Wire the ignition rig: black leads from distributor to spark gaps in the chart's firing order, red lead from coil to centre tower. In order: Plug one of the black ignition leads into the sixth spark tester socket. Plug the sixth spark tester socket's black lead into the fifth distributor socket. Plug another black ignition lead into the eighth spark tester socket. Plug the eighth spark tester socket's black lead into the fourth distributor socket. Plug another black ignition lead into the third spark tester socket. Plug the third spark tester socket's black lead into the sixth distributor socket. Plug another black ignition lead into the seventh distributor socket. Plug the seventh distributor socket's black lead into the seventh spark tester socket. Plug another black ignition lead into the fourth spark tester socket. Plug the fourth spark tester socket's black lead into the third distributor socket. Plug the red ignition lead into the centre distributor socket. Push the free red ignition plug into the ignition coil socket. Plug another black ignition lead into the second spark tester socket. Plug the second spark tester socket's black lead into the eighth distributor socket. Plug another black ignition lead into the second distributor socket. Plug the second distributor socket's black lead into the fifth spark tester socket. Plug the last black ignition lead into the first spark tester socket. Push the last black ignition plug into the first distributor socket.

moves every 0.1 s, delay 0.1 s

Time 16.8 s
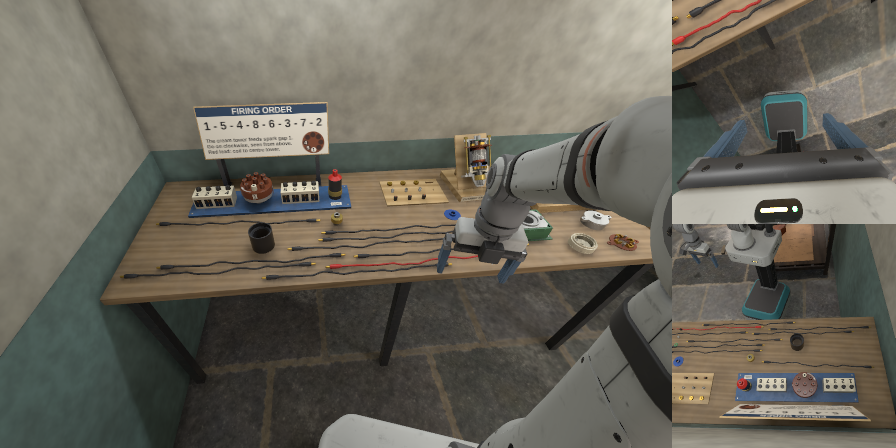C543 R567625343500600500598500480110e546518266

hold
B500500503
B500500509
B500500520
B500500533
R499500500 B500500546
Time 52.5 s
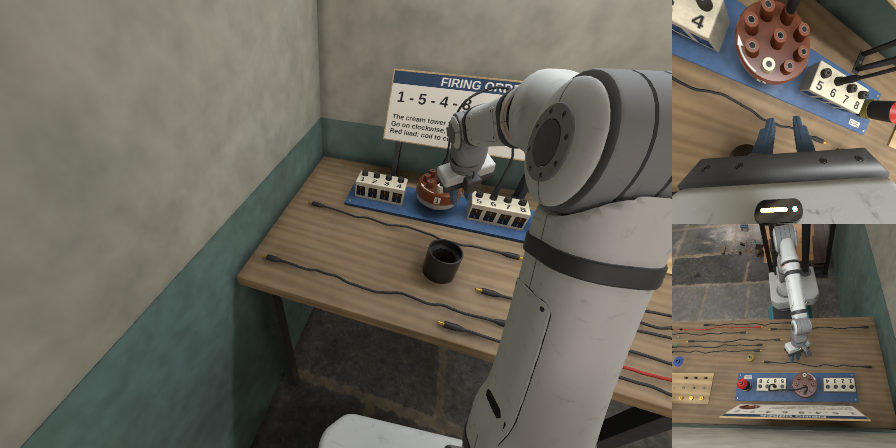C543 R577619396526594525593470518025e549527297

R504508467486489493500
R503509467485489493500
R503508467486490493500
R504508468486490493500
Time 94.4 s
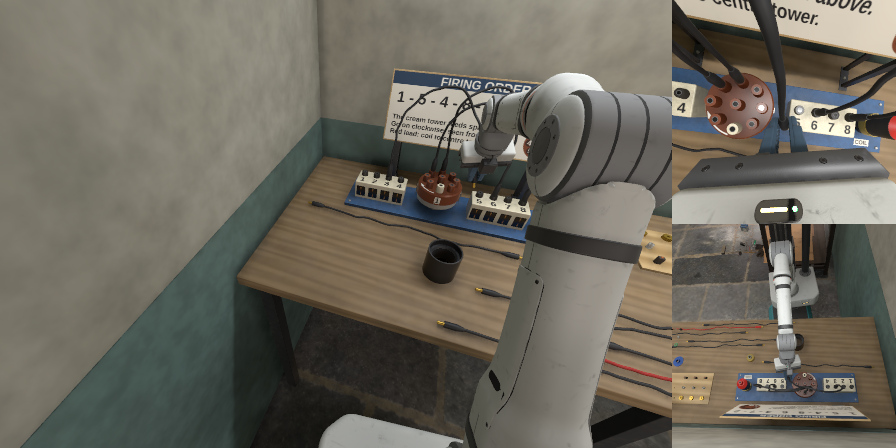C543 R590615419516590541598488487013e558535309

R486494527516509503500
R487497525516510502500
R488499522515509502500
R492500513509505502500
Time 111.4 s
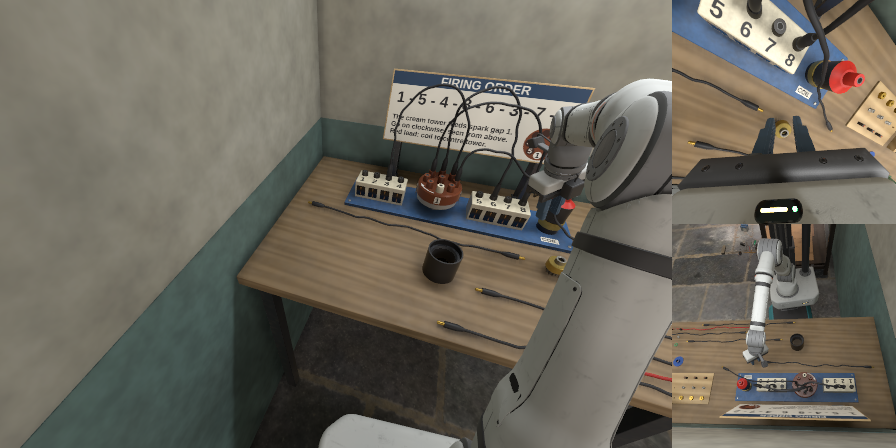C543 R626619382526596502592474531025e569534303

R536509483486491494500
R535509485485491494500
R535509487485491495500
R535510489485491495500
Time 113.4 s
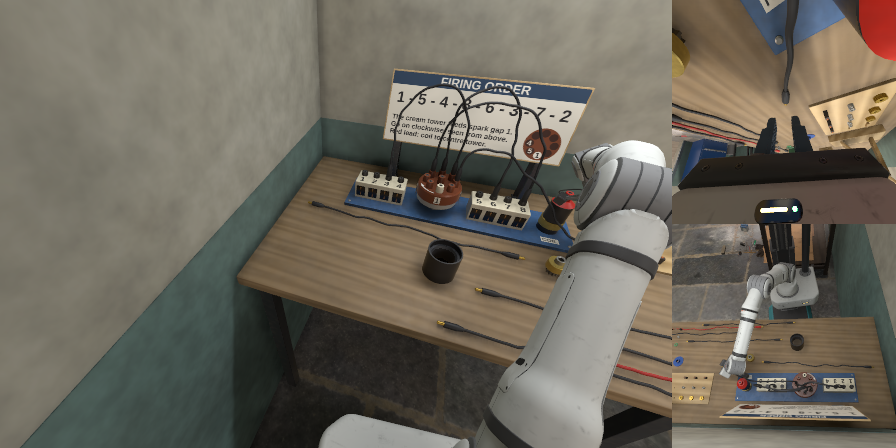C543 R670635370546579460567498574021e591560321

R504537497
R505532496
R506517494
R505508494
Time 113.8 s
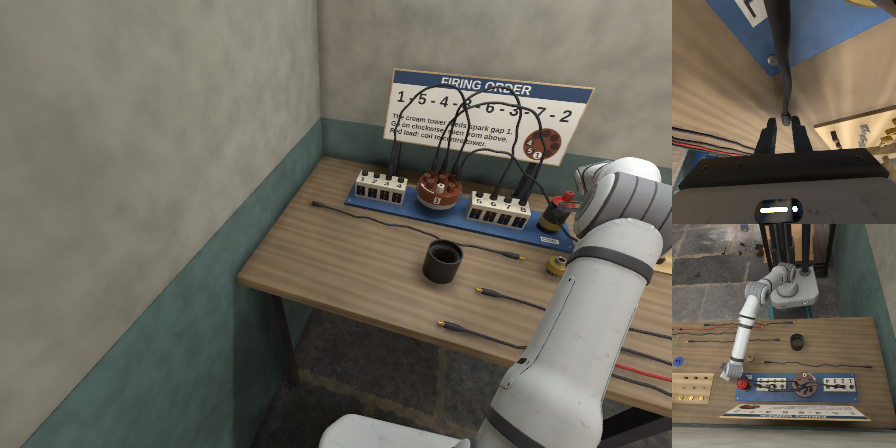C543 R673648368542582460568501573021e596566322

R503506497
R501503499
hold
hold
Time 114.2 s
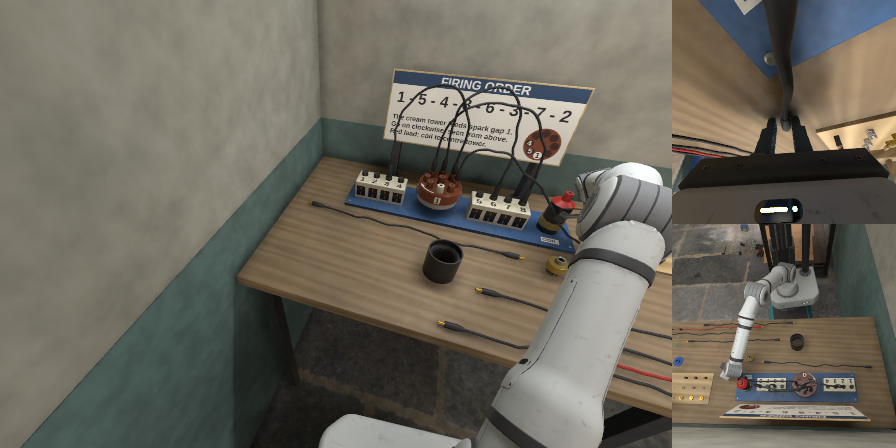C543 R674650367542582461568500573021e597567322

R501502499500500500479
hold
hold
hold
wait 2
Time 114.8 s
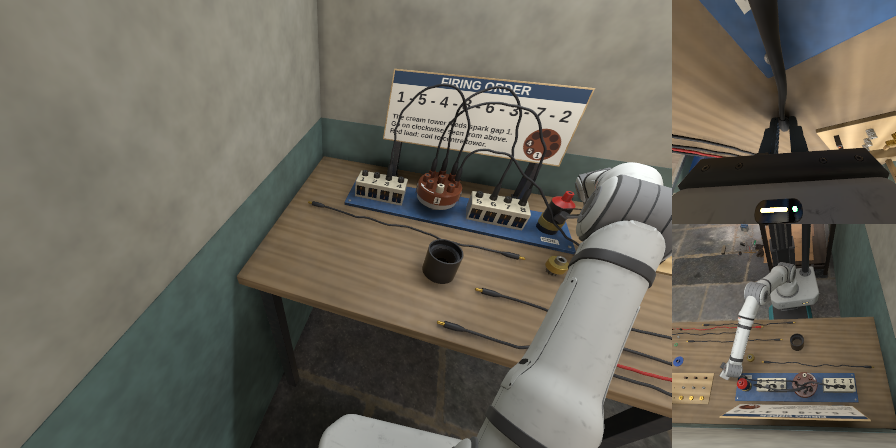C543 R674650367542582461568500573013e597567322

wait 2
R500491500506505502500
R498480502513509504500
R492475506515510504500
R486480510515510503500
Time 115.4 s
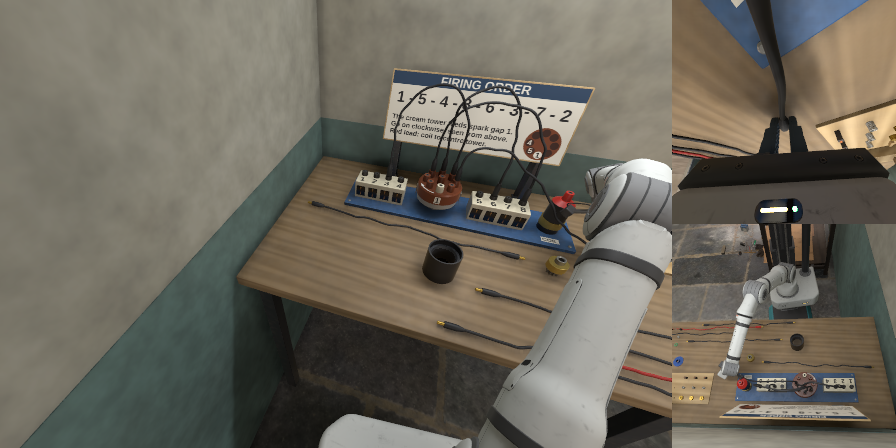C543 R673644368536587468574494567013e596562318

R481484513515511504500
R478485514515511504500
R475486517515511504500
R473487519515510504500
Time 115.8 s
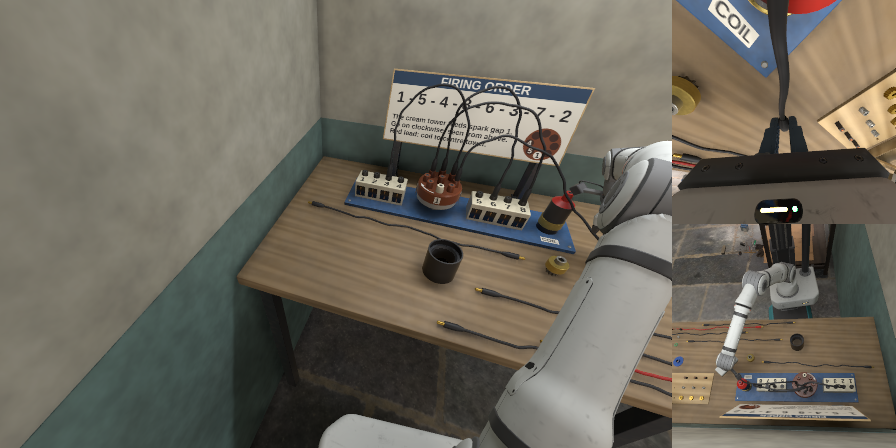C543 R665638373527595483585485551013e592554314

R472488519515510504500
R471489519515510504500
R471489520515511504500
R471489521514511504500
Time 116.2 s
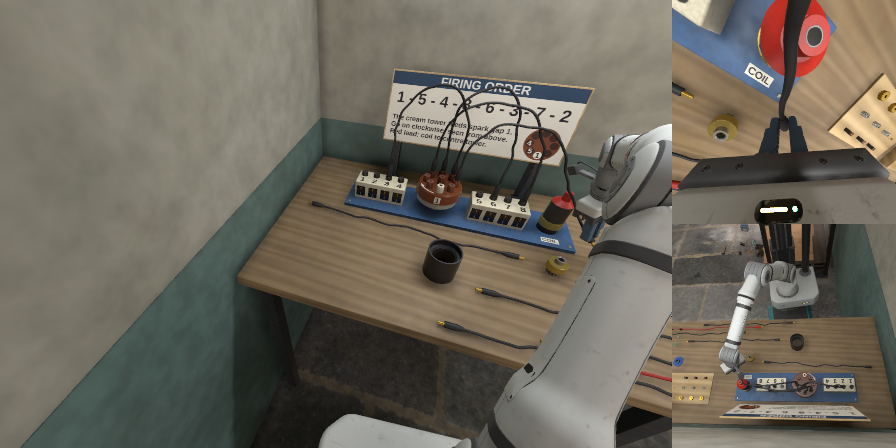C543 R652633382520598501592481533013e586546310

R471489521514510504500
R471489522515510504500
R471489521515510504500
R472490522515510503500
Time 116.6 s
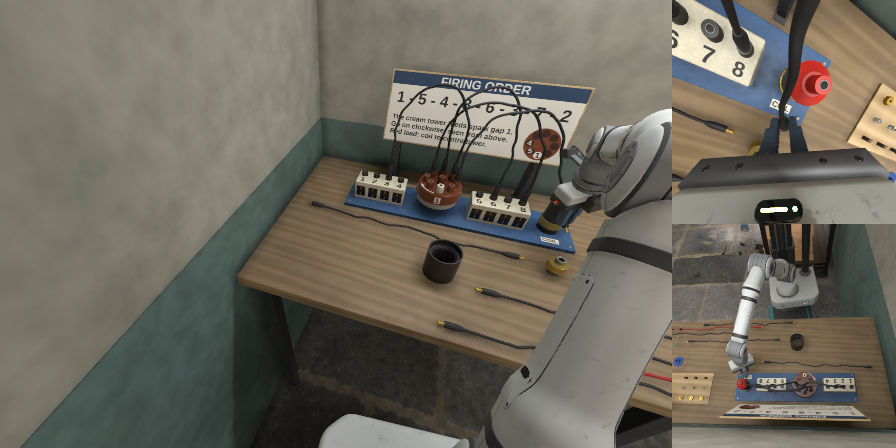C543 R640628391516597519597481513013e579540307

R473490522515511503500
R474490522515511504500
R476490522515510504500
R478492523515510504500
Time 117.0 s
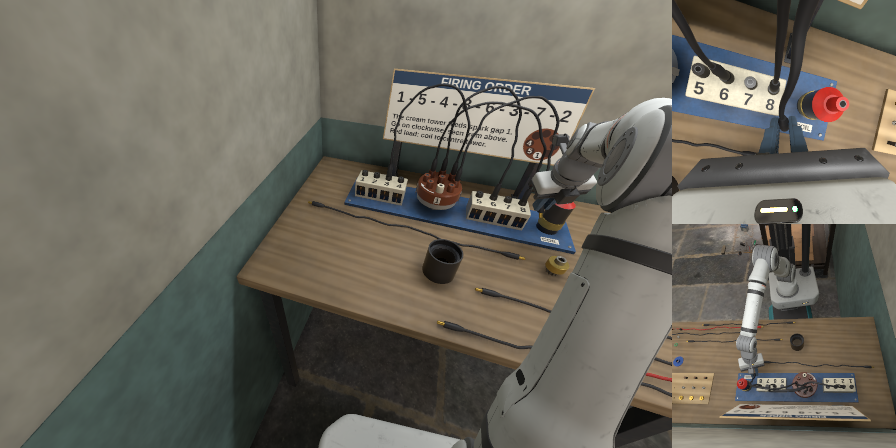C543 R628624401516591538599486493013e573536304

R481493523515510504500
R486494523515510503500
R491495523515510503500
R495497521514510503500
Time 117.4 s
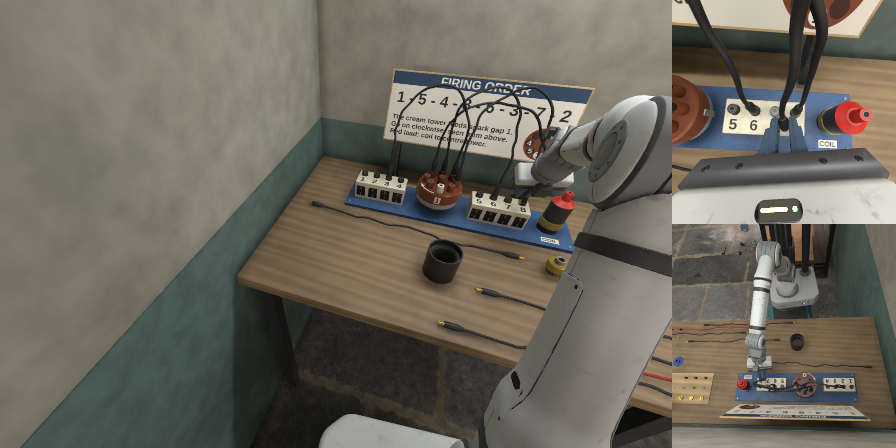C543 R621621410518583553597493478013e570535304

R499498513509506502500
hold
hold
R500500500
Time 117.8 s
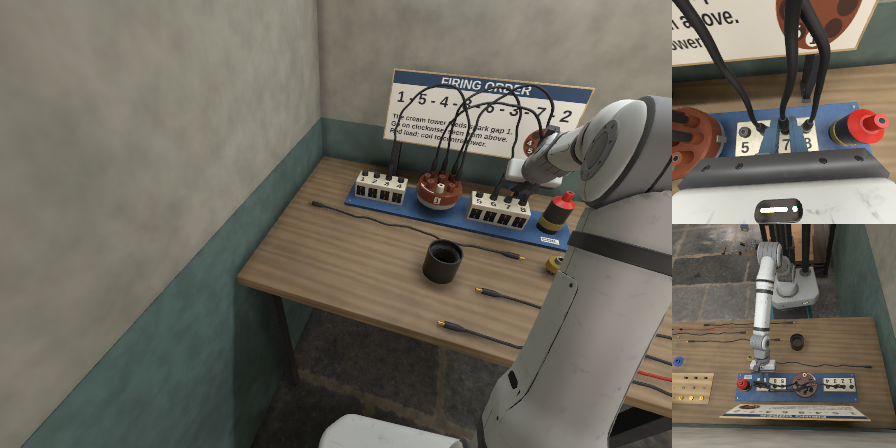C543 R620620415521576562595500468013e569535305

hold
hold
hold
R499500500
hold
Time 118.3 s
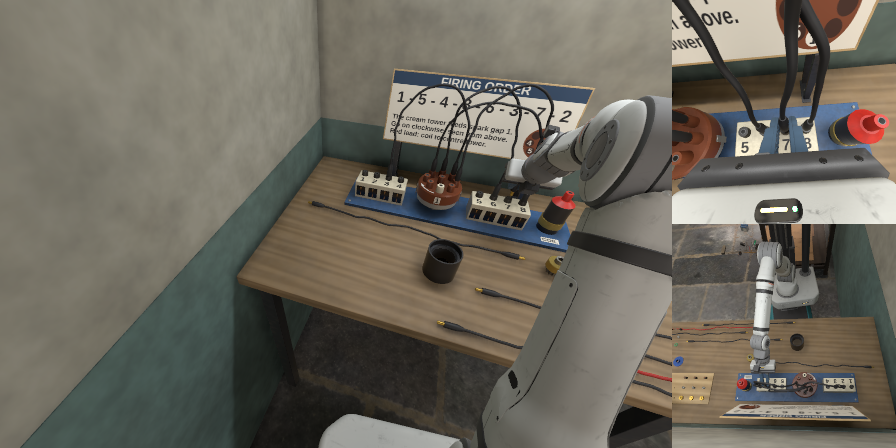C543 R620620415521576562595500468013e569535305

R500500500
hold
hold
R500504501
R501508501501500500500
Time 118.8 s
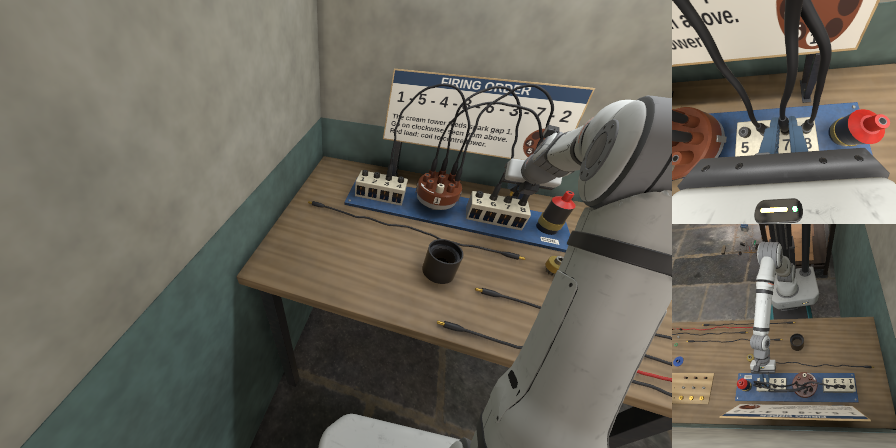C543 R620620416521576562595500469013e569535305

R501512501
R501512500
hold
R500505498
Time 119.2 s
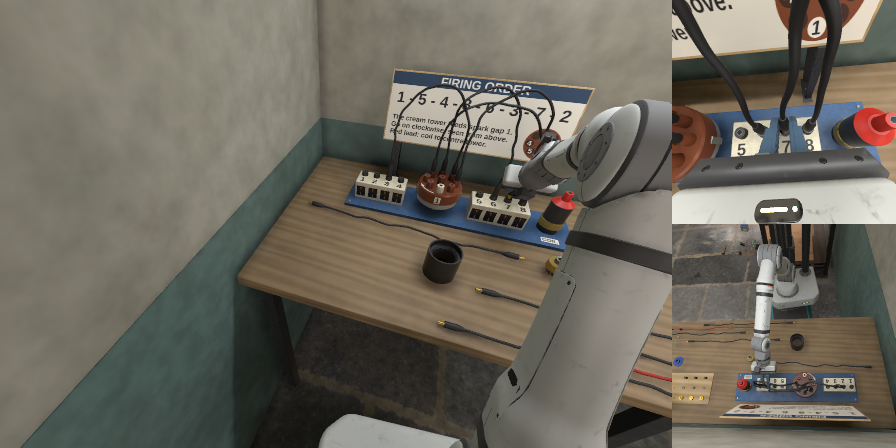C543 R620624416521575563595500468013e570537306

hold
hold
hold
R500512500499500501500
R501520502
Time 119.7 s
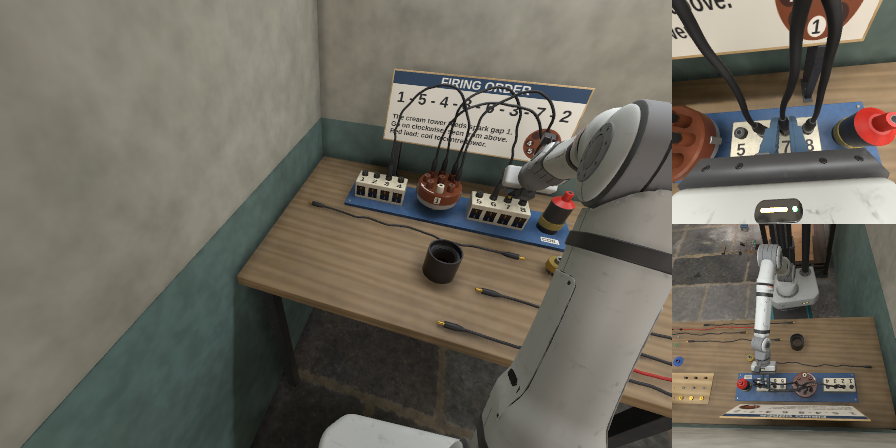C543 R620625416521575563595500468013e571537307

R501524503
R501529504
R501530504
R501528504
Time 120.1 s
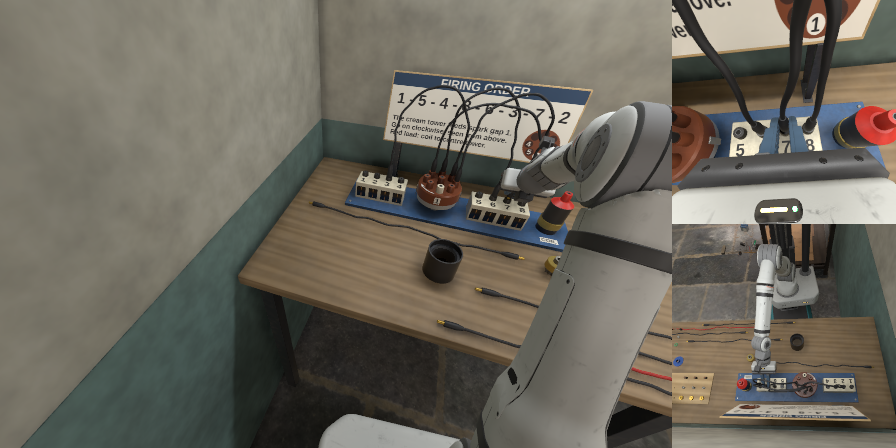C543 R621626418522572566595501468013e572537309

R501517502
R500507499
R500504499
hold
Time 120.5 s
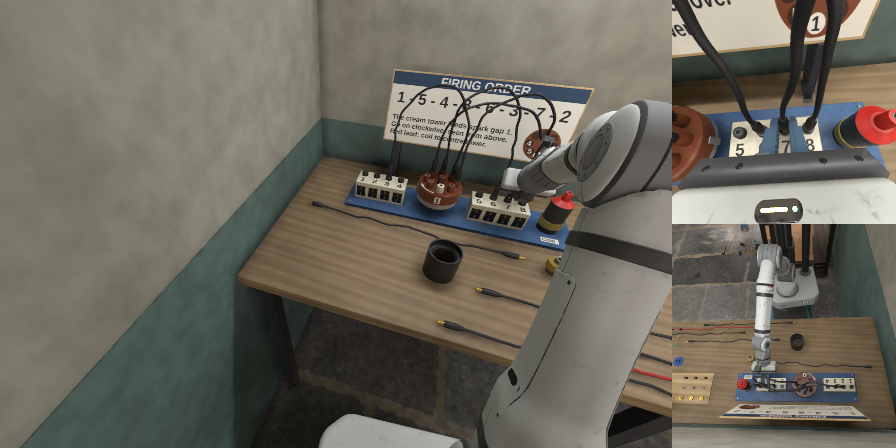C543 R620625416521574564595501468013e570536306

hold
hold
hold
hold
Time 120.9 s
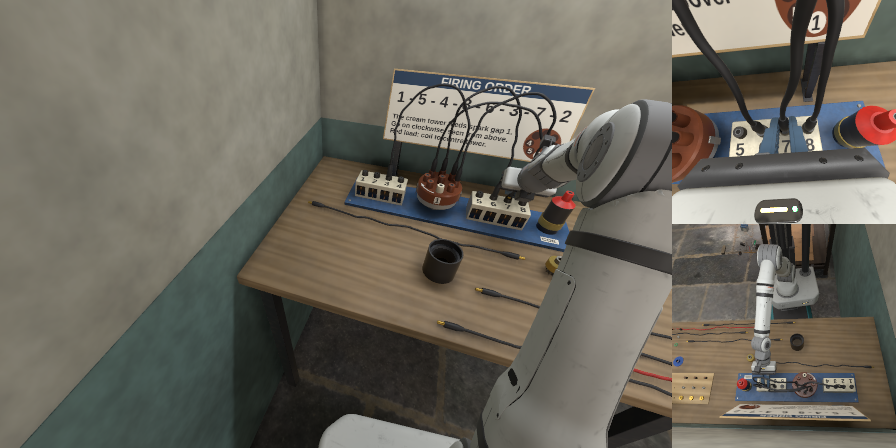C543 R620625416521574564595501468013e571537307

R500510501500500500500
R500516502502500499500
R501522503502500499500
R501526504
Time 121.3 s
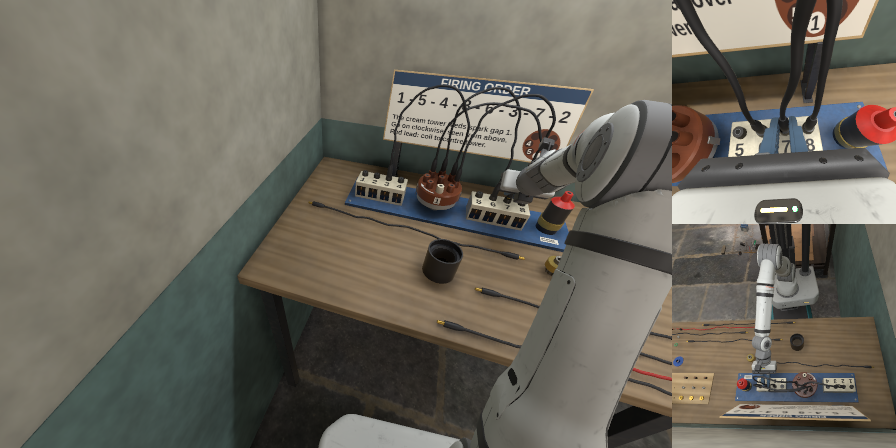C543 R621626417523570567595500468013e571537308

R502526504497499501500
R501523505495499502500
R501521505492499503500
R501521505490500504500
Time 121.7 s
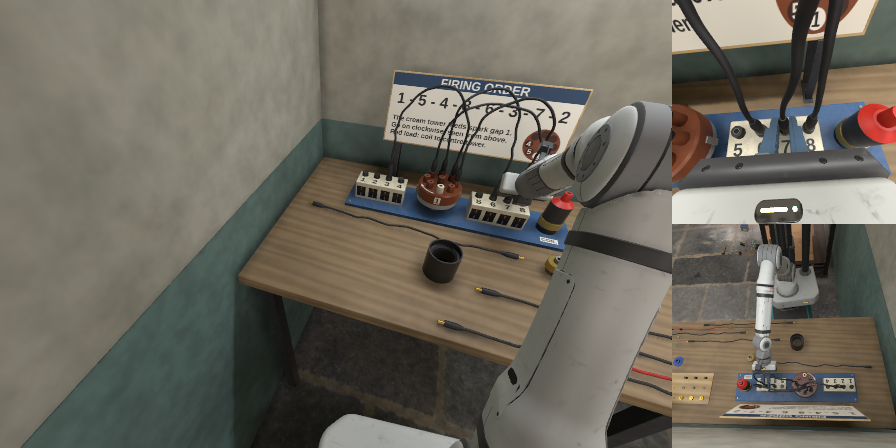C543 R621627417522572566595500468013e571537309

R502522505491500503500
hold
R502518504497500502500
R501512502498500501500
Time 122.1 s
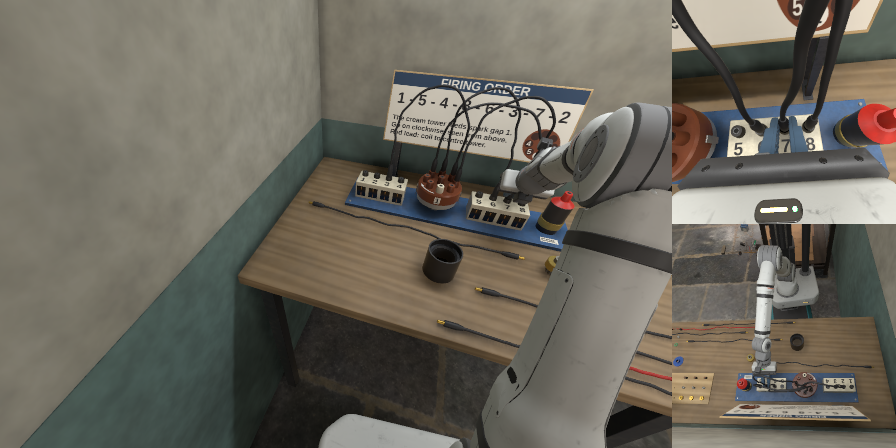C543 R621627417521574563595500468013e572538309

R500505501
R500499500498500501500
R500498499
hold
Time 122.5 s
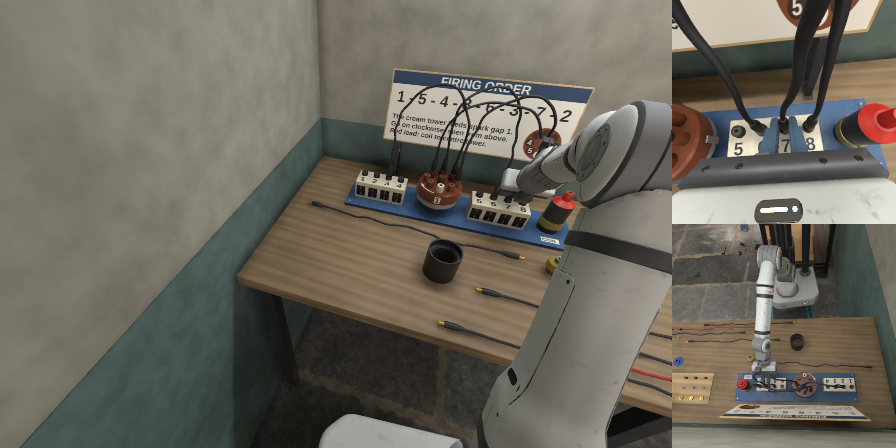C543 R620627416521575563595501468013e571537307

hold
R500497499499500500510
R500497499499500500506
hold
hold
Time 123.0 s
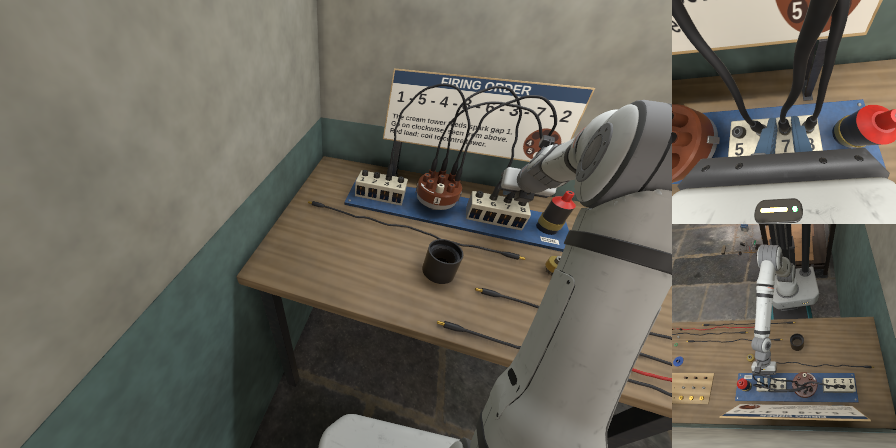C543 R620626416521575563595500468019e571537307

R498498495
R495489486
R493485479499502503506
R493490476496506509500
